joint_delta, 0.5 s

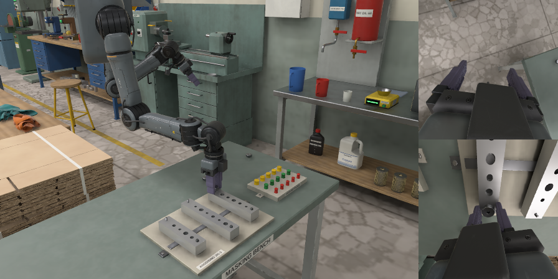R joints 4 2 53 92 -16 -96 11, 312 -559 882, 0 0 -100, -75 -67 0, 35. L joints -9 -5 4 135 -45 -92 38, 430 202 1084, 57 0 -82, 0 -100 0, 94. Torso joints 577. Base. Camera 11 -1596 1526, 24 89 -39, 96 -27 -2

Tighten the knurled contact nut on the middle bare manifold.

R548511592459141483107500 L500497501501500498497500 T499 B500500500
